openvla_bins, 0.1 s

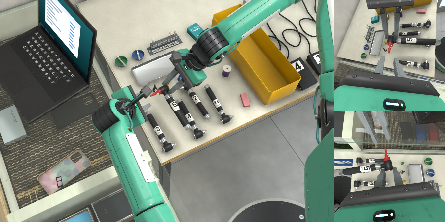R 8 -78 1178, -57 52 63, -53 -82 20, 23. L -70 -31 1133, 34 -22 91, 45 89 4, 26. Camera 1137, 1 -48 -88

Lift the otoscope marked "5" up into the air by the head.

128 128 128 128 128 128 0 131 125 129 128 129 129 51
